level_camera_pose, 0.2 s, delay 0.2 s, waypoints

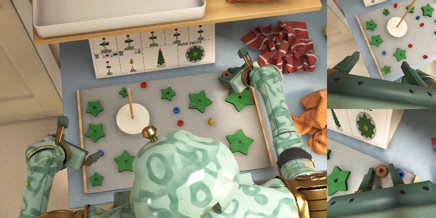R 222 1300 692, -45 77 46, 71 0 70, 39. L -234 1159 388, 21 87 44, 90 1 -44, 110. Base. Camera 1333, 0 92 40, 100 0 0
R555825423455577546571500570039 L441790347521587544590501456110 B500500500

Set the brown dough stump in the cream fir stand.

R555825423455577546572500570036
